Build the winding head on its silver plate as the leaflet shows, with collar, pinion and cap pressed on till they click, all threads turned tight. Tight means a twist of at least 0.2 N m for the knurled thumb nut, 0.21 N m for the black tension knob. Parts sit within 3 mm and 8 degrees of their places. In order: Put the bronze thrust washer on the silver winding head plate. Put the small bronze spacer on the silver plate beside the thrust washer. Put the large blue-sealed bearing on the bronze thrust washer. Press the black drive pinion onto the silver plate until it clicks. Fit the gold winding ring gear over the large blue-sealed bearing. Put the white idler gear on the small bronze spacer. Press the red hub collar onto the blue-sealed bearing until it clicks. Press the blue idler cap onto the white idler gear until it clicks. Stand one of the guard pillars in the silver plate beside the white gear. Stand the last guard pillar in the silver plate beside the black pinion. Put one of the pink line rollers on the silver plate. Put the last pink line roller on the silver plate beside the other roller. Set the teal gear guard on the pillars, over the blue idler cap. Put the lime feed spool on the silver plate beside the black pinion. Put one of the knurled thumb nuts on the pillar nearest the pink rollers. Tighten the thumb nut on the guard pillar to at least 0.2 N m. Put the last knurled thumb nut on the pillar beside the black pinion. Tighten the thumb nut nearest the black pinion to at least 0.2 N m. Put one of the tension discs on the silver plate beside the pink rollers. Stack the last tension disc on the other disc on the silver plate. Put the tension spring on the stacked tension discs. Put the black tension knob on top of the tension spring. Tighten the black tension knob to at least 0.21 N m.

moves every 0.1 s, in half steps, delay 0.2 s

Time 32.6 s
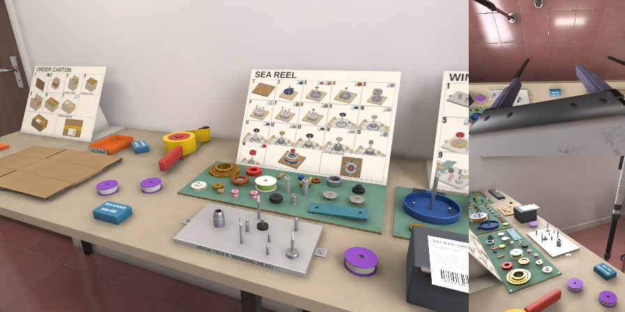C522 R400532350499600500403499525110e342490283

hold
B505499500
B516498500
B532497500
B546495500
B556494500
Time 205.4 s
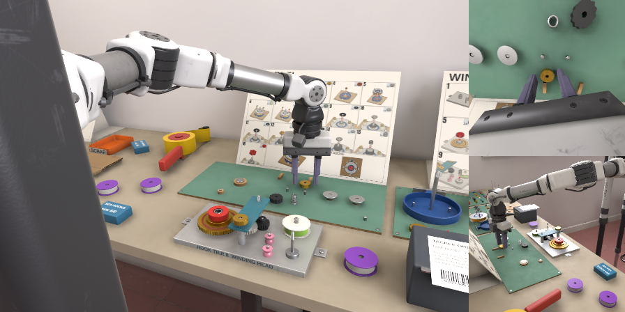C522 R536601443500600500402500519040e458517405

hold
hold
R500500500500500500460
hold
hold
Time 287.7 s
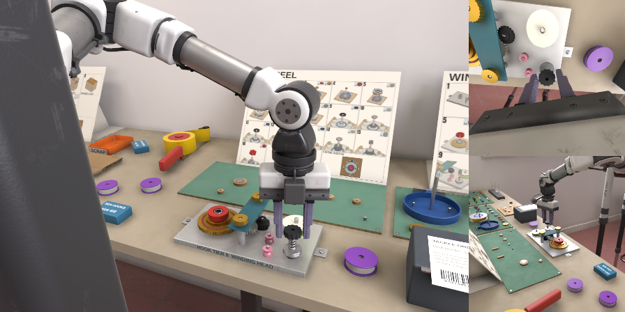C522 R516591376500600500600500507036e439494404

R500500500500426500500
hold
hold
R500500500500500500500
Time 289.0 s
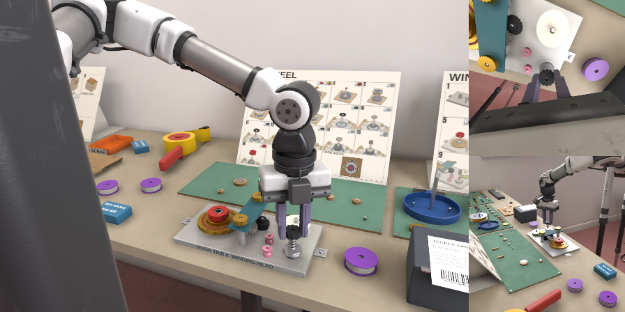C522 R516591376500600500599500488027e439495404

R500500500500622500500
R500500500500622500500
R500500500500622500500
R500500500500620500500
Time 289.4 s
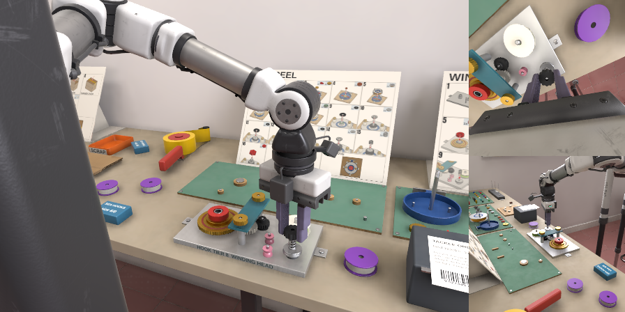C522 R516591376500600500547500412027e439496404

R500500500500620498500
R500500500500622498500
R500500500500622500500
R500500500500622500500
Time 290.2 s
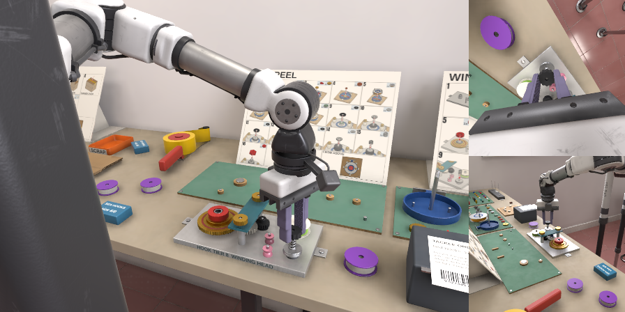C522 R516591376500600500406500465027e438498405

R498500500500622500500
R498500500500622500500
R498500500500620500500e498494500
R498500500500620500500
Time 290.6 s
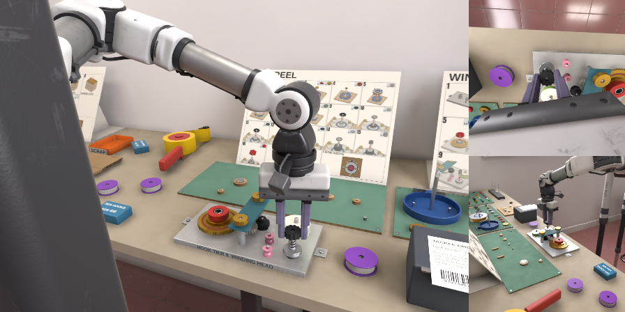C522 R516591376499600500413499549027e438499405

R498500500500622500500
R498500500500622500500
R498500500500622500500
R498502500498614500510
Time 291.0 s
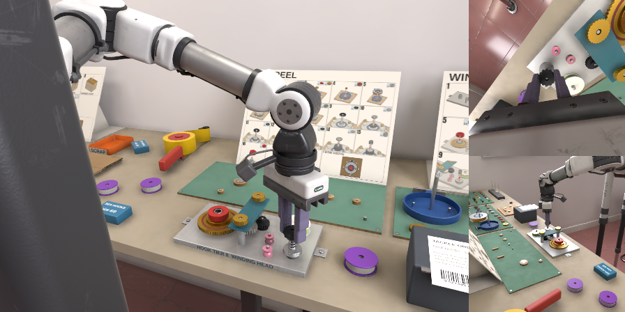C522 R516591376499600500469499595027e438498405

R498500500498574500509
R498500500500530500500
hold
hold
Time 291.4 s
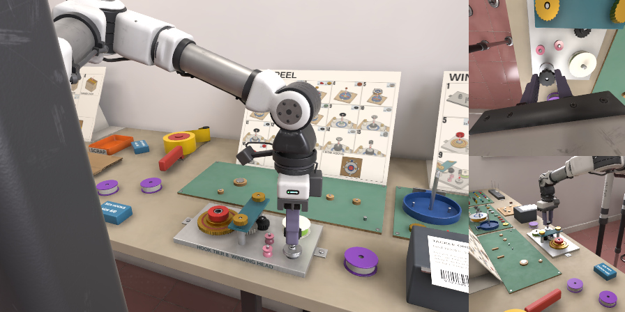C522 R516591376499600500522500597036e438499405

hold
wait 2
R502500500500452500500
R502500500500404500500
R500500500500380500500
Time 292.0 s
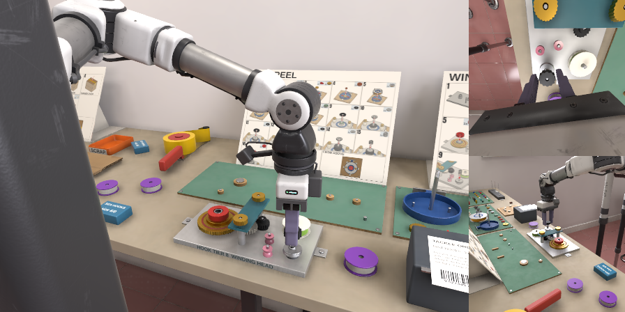C522 R516591376499600500512500599036e438499405

R500500500500380500500
R500500500500380500500
R500500500500380500500
R500500500500380500500
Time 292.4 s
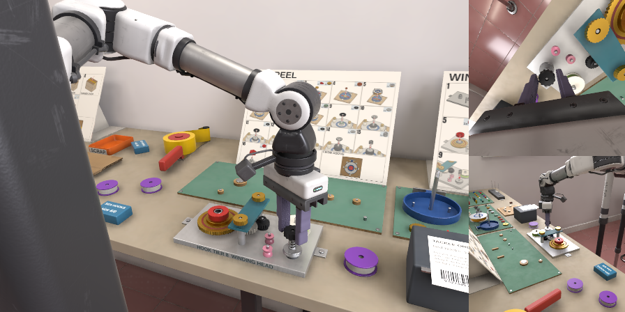C522 R516591376499600500434500575036e438498405

R500500500500378500500
R500500500500378500500
R500500500500380500500
R500500498500380500500
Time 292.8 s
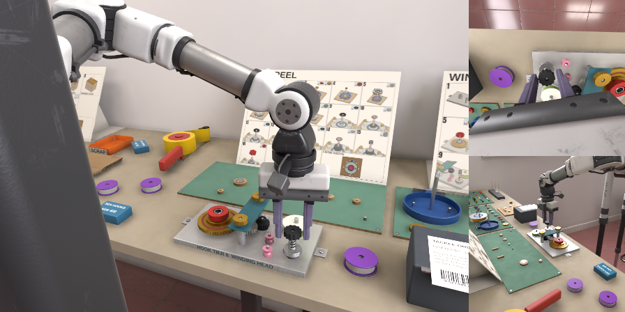C522 R516591376499600500400499499036e438497404

R500500498500378500500
R500500500500378500500
R500500502500380500500
R500500500500380500500
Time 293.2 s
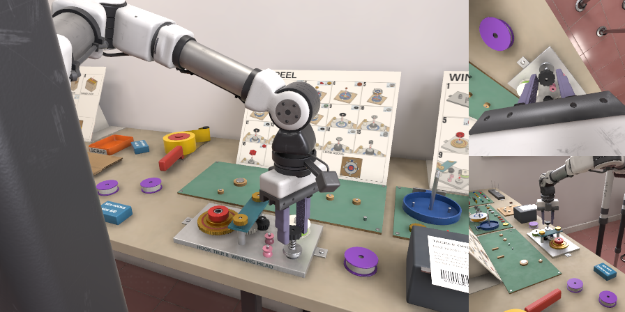C522 R516591376500600500435500424036e439497404

R500500500500380500500
R500500500500378500500
R500500500500378500500
R500500500500378500500
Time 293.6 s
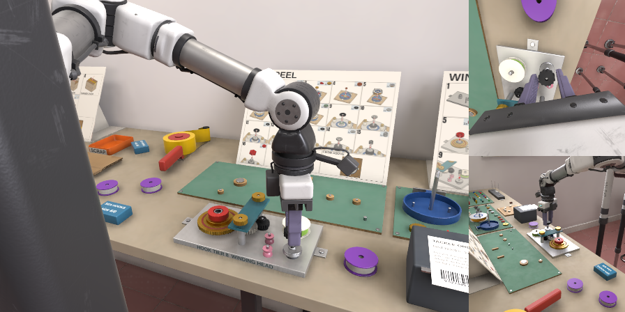C522 R516591376500600500525500403036e439495404

R500500500500380500500
R500500500500380500500
R500500500500380500500e502502500
R500500500500378500500
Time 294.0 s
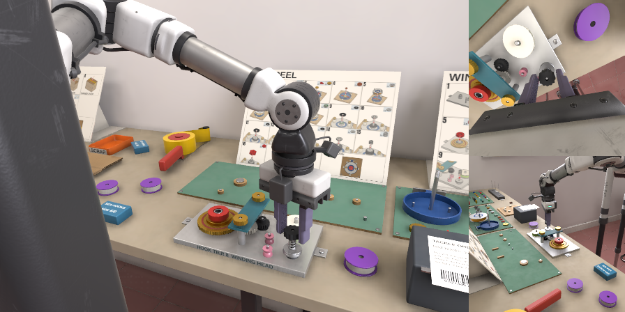C522 R516591376500600500584500446036e439494404

R500500500500378500500
R500500500500380500500
R500500500500388500464
R500500500500426502500
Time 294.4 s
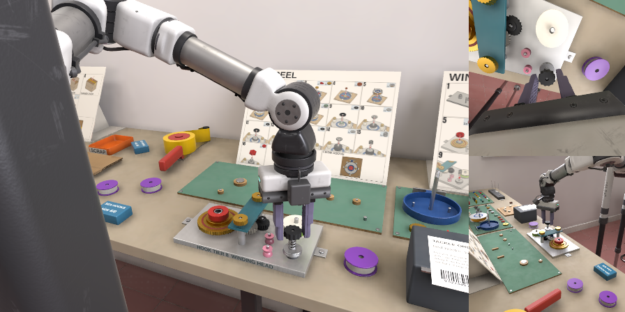C522 R516591376500600500593500537036e440494404

hold
R500500500500494500500
hold
hold
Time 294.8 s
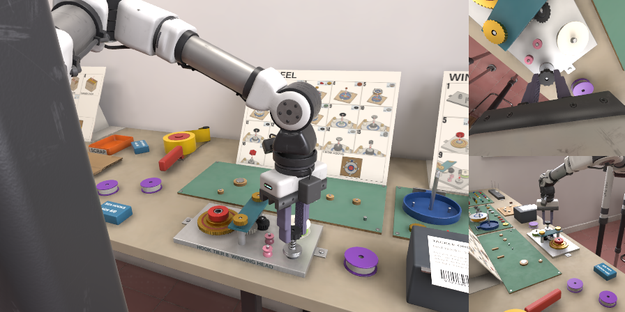C522 R516591376499600500582500558028e440494404

R500500500500548500500
R500500500500596500500
R500500500500620500500
R500500500500620500500
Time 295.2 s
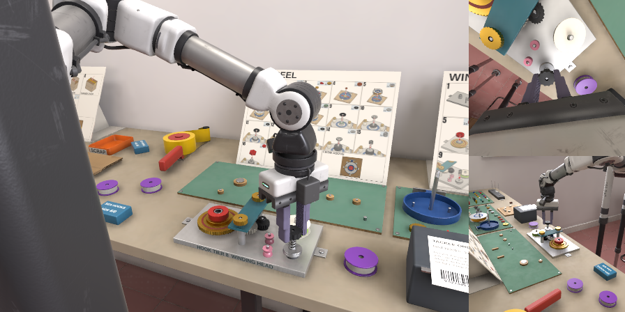C522 R516591376499600500596501529028e440494404

R500500500500622500500
R500500500500622500500
R500500500500622500500
R500500500500620500500
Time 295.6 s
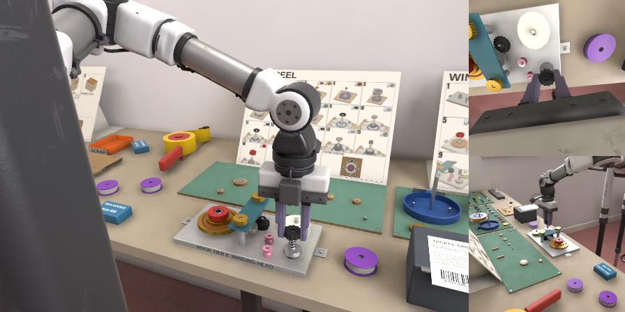C522 R516591376499600501585501447028e439495404

R500500500500620500500
R500500500500622500500
R500500500500622500500
R500500500500622500500
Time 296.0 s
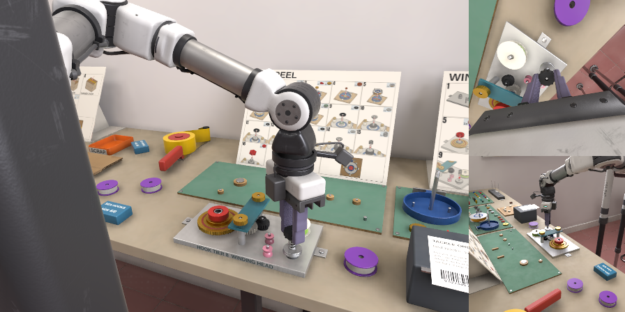C522 R516591376500600501516501401028e439496404

R500500500500622500500
R500500500500622500500
R500500500500620500500
R500500500500620500500
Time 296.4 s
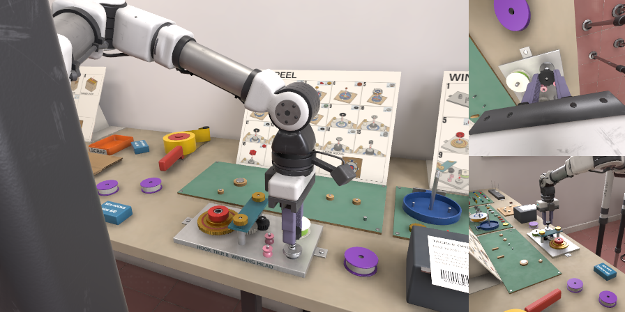C522 R516591376500600500428500431028e438497404

R500500500500622500500
R500500500500622500500
R500502500500620500500
R500502500500620500500
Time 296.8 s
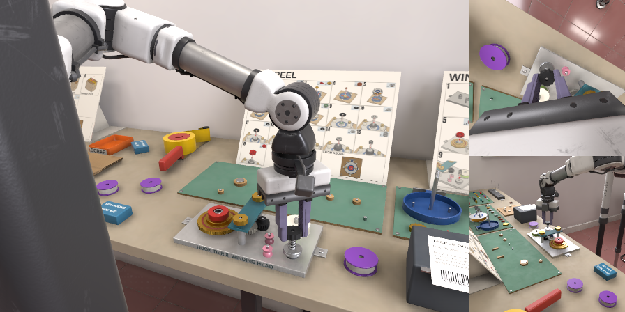C522 R516591376500600500400500509028e438498405

R498502500500622500500
R498502500500622500500
R498502500500622500500
R498502500500622500500
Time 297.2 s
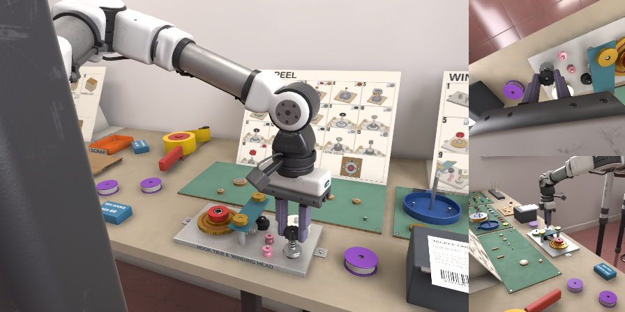C522 R516591376500600500441500581028e438499405

R498502500500622500500
R498502500500612500510
R498502500500574500508
hold
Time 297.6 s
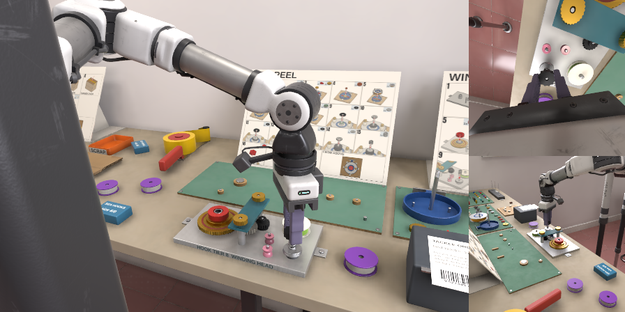C522 R516591376499600500510500600028e438499405

hold
hold
hold
hold
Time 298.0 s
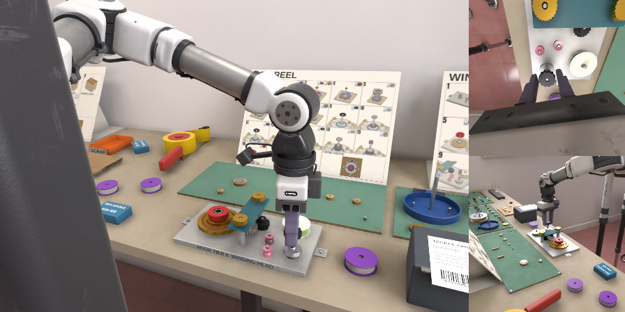C522 R516591376499600500523500597036e438499405

hold
R500498500500454500500
R502498500500406500500
R502500500500380500500
R500500500500380500500
R500500500500380500500
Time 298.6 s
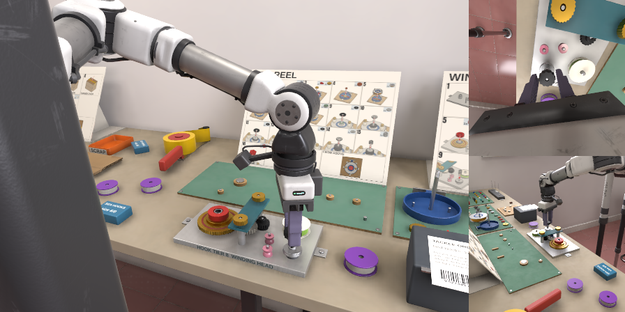C522 R516591376500600500482500598036e438499405

R500500500500378500500
R500500500498378500500
R500500500498380500500
R500500500500380500500
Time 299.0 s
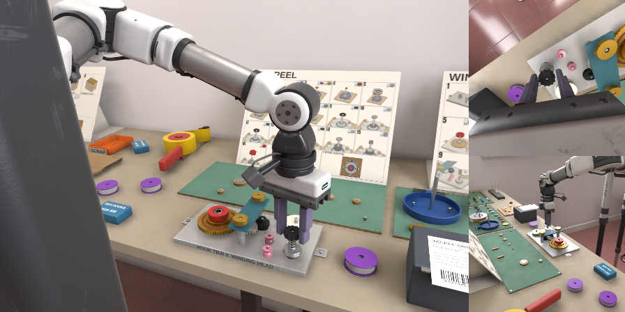C522 R516591376500600500414500550036e438498405

R500500500500380500500
R500500498500378500500
R500500500500378500500
R500500500500380500500
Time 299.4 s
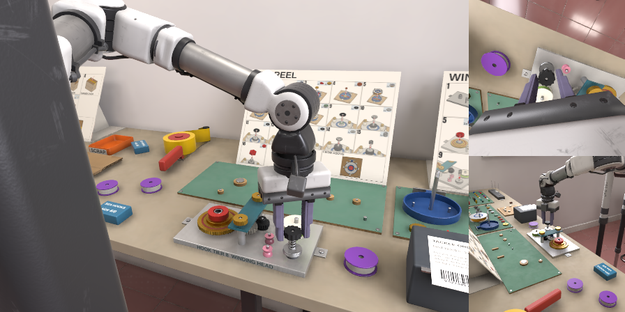C522 R516591376500600500405500469036e438498405

R500500500500380500500
R500500500500380500500
R500500500500378500500
R500500500500378500500
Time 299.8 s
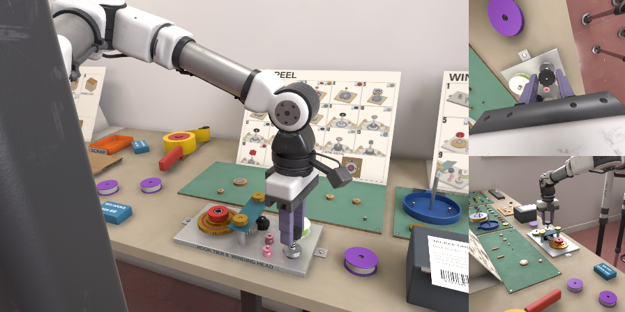C522 R516591376500600500461500408036e438497404

R500500500500380500500
R500500500500380500500
R500498500500380500500
R500498500500378500500
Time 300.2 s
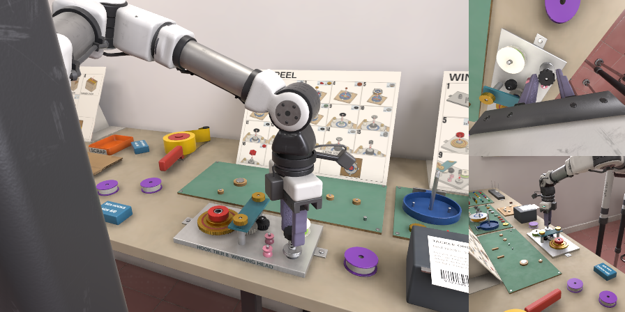C522 R516591376500600500553501415036e439496404

R500500500500378500500
R500500500500380500500
R500500500500380500500
R500500500500380500500
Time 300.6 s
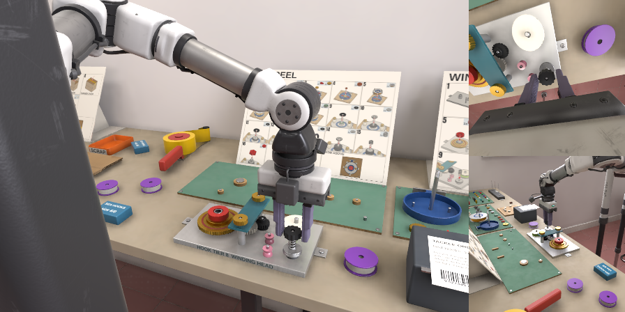C522 R516591376500600500597501474036e439495404

R500500500500386500464
R500500500500426500500
R500500500500470500500
hold
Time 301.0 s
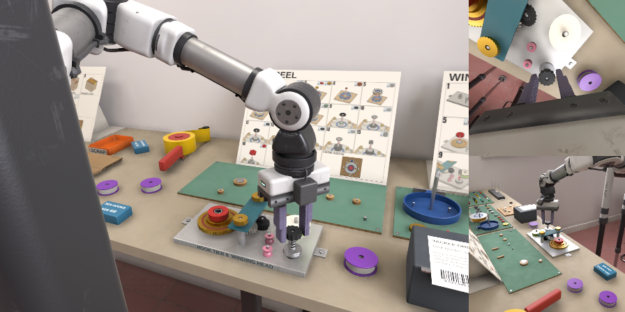C522 R516591376499600500584500555036e440494404

hold
hold
hold
hold
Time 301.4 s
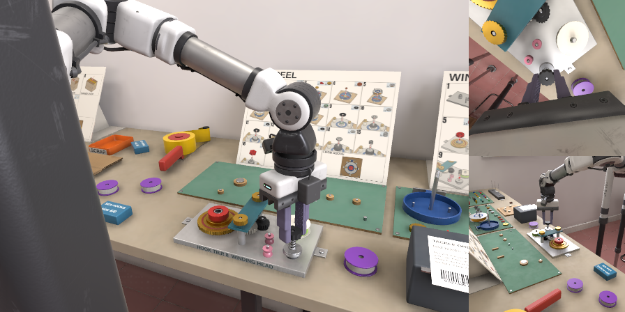C522 R516591376499600500583500556027e440494404

R500500500500546500500
R500500500500592500500
R500500500500618500500
R500500500500618500500
R500500500500618500500
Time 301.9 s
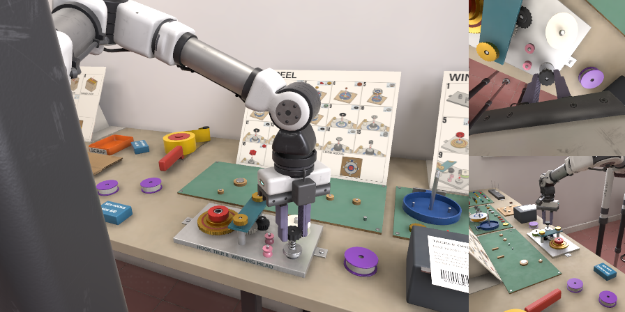C522 R516591376500600500600500498027e439495404

R500500500500620500500
R500500500500620500500
R500500500500620500500
R500500500500618500500
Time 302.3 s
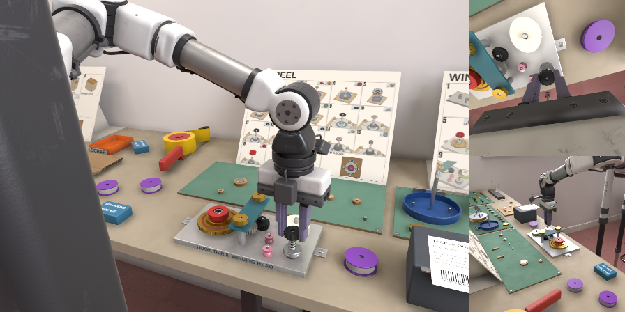C522 R516591376500600500573500431027e439496404

R500500500500618500500
R500500500500618500500
R500500500500620500500
R500500500500620500500
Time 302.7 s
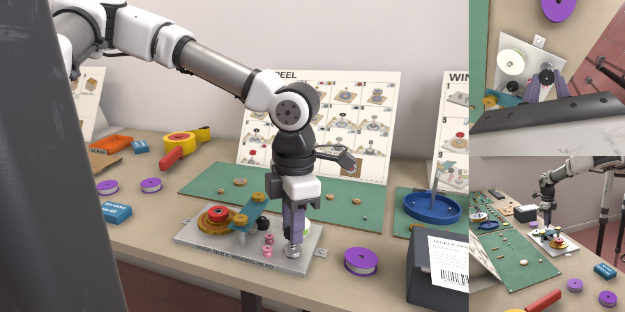C522 R516591376500600500498500400027e438497404

R500500500500620500500
R500500500500618500500
R500500500500618500500
R500500498500620500500
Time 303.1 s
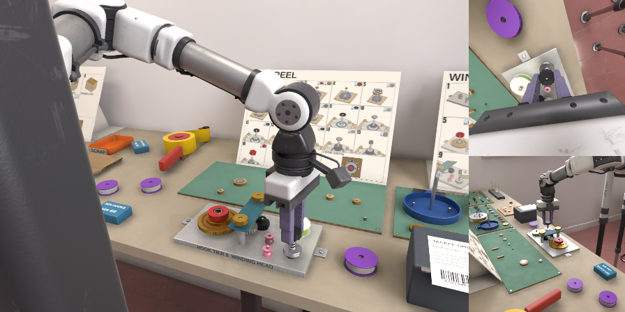C522 R516591376500600500424500435027e438498405

R500500498500620500500
R500500498500620500500
R500500500498618500500
R500500500498618500500
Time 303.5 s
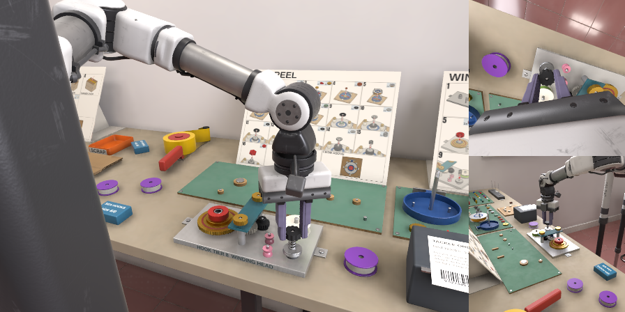C522 R516591376499600500401499513027e438498405

R500500500500618500500
R500500500500620498500
R500500500500616498500
R500500500500592500500
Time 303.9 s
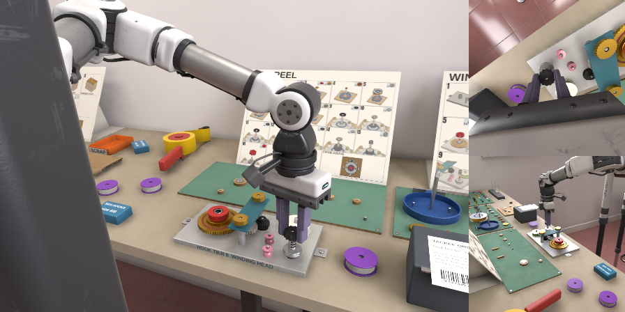C522 R516591376499600500443500582027e438499405

R498500500500568500500
R498500500500554500500
R500500500500548500500
R500500500500530500500
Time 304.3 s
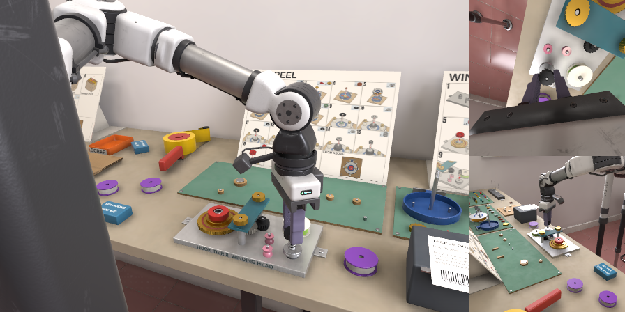C522 R516591376499600500493500600027e438499405

hold
R500500500500504500500
hold
hold
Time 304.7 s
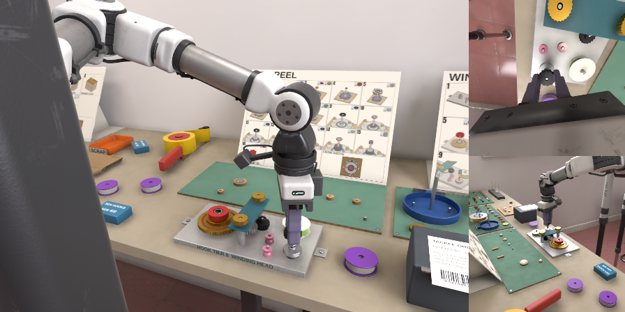C522 R516591376499600500506500600027e438500405

R500500500500502500510
R500500500500502500509
hold
hold
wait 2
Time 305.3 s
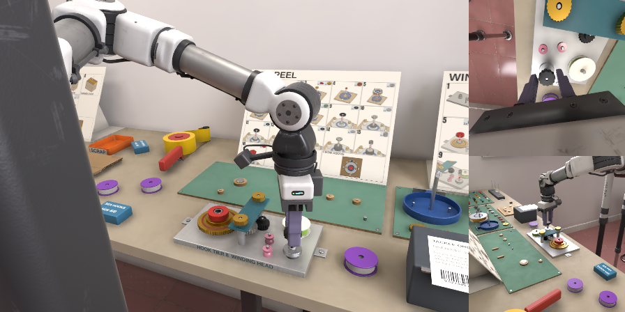C522 R516591376499600500507500600036e438499405

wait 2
R500490500
R500478500
R500456500
R498436498500500500540
R493418486500500500540
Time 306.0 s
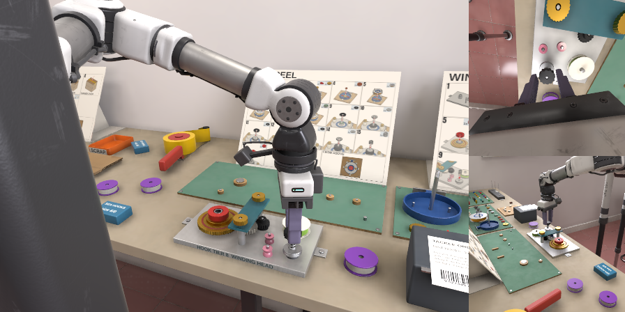C522 R516587376499600500507500600036e437497404

R487414475500500500540e475480491
R481438460500500500540e478496496
R478468455500498502540
R484480466500500502537
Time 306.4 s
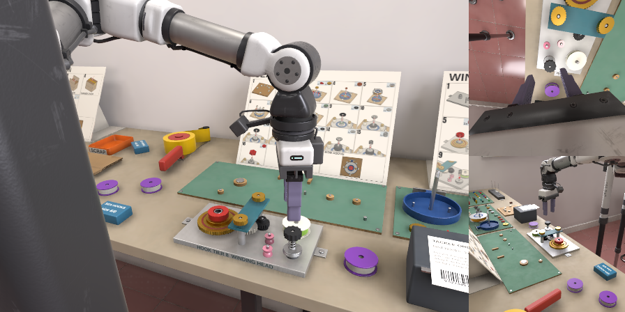C522 R514571371500600501507500600073e432492402

R493478486
R498486498498500500500
hold
hold
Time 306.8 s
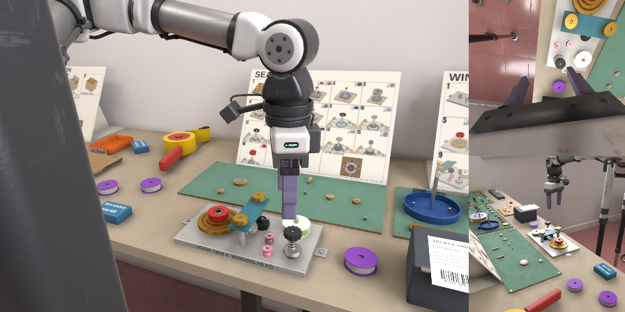C522 R512567367499600501507500600080e431490402

hold
hold
hold
hold
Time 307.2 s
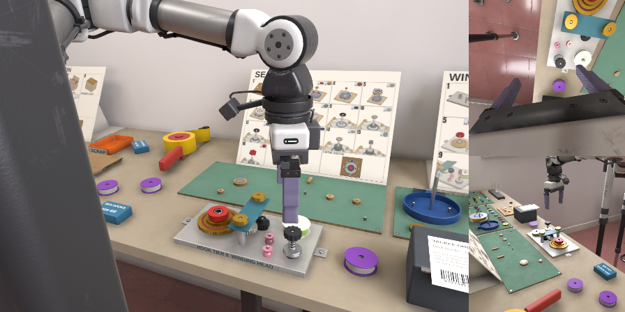C522 R512567367499600500507500600110e431490402

hold
hold
hold
hold
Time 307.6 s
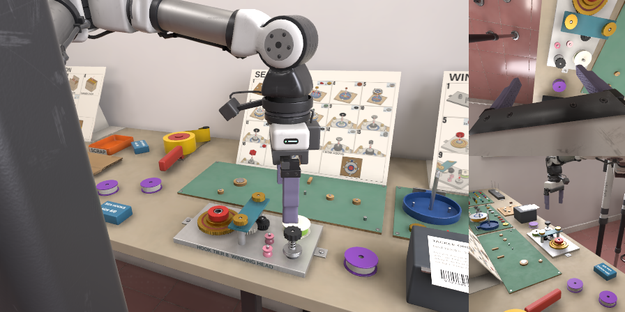C522 R512567367499600500507500600110e431490402

hold
hold
hold
hold
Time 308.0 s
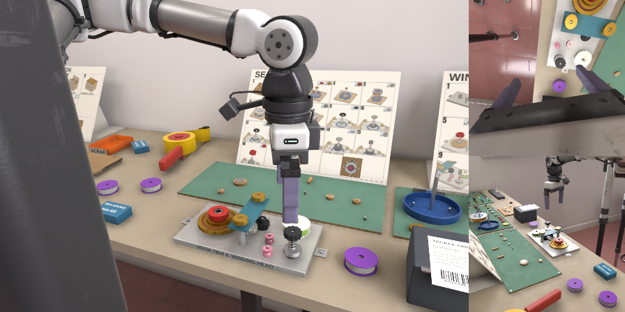C522 R512567367499600500507500600110e431490402

done
